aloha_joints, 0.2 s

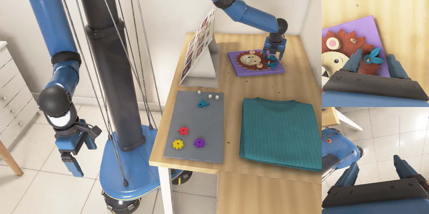R joints 16 -1 110 4 -104 115, 430 -302 176, 9 4 -100, 76 -64 5, 94. L joints 69 34 30 -25 -53 -111, 212 760 39, -23 34 -91, 83 56 0, 68. Torso joints 790. Base. Camera 977 -297 794, -67 33 -67, 50 86 -8
[1.198, 0.593, 0.528, -0.439, -0.917, -1.936, 0.73, 0.278, -0.019, 1.920, 0.063, -1.821, 2.008, 1.00, 0.790, 0.000, 0.000, 0.000]

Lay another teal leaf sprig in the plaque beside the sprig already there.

[1.201, 0.585, 0.542, -0.435, -0.921, -1.942, 0.73, 0.277, -0.020, 1.922, 0.062, -1.822, 2.009, 1.00, 0.790, 0.000, 0.000, 0.000]
